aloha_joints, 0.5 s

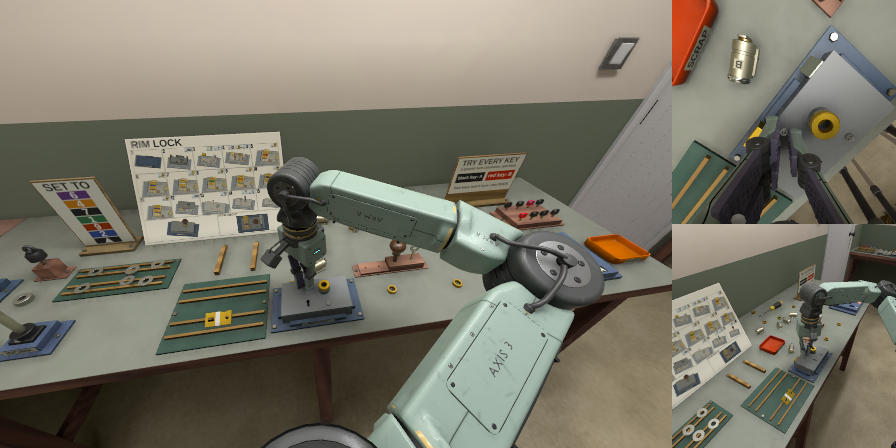R joints 65 100 -73 125 -72 98 -65, 597 -6 55, 1 0 -100, -79 -61 0, 8. Torso joints 547. Base. Camera 241 -14 490, 78 -13 -61, -16 -99 0
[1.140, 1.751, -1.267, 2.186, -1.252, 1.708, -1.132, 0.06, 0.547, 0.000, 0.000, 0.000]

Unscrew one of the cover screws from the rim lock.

[1.159, 1.745, -1.264, 2.191, -1.247, 1.712, -2.343, 0.04, 0.548, 0.000, 0.000, 0.000]
